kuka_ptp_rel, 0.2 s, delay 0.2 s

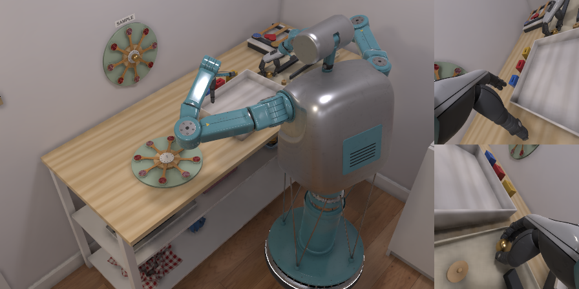R joints 109 34 -112 86 95 -35 1, 615 -109 823, 0 -1 -100, 64 77 0, 26, tips 16 27 124, 24 68 125, 6 68 125. L joints 64 78 -29 132 78 -82 35, 457 305 972, 0 0 -100, -97 26 0, 96, tips 15 12 123, 21 -106 124, 4 -106 125. Torso joints 192. Base. Camera -916 1002 2120, 64 -34 -68, -48 -87 -2

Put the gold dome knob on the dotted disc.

R: PTP_REL {A1 4.18, A2 0.55, A3 1.85, A4 0.40, A5 3.66, A6 -4.50, A7 -0.95}
R: GRIP(11.6)
L: PTP_REL {A1 0.01, A2 -0.19, A3 -0.10, A4 -0.07, A5 -0.16, A6 -0.10, A7 0.01}
